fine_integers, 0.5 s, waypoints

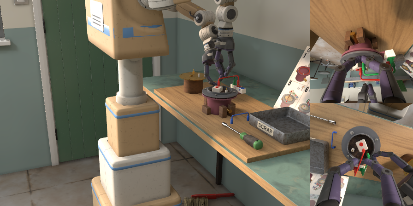R 362 -119 187, 0 1 -100, -21 98 1, 14, tips 0 -16 146, 0 14 147. L 363 -64 122, -14 -55 -82, 97 -26 1, 0, tips 0 6 144, 0 -4 145. Base. Camera -451 -1400 591, 35 87 -34, 93 -37 -1
36230,-11922,18679,3330,-31231,-125,1360,0,-1573,14618,0,1447,14672,36297,-6388,12206,21363,16323,-6598,0,0,618,14425,0,-367,14519,0,0,0

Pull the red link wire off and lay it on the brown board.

35589,-11803,18638,-1396,-31401,146,1452,0,-1510,14649,0,1533,14706,36135,-6342,11473,21417,16415,-6611,21,0,-1599,13152,0,3022,12235,4,-6,-1
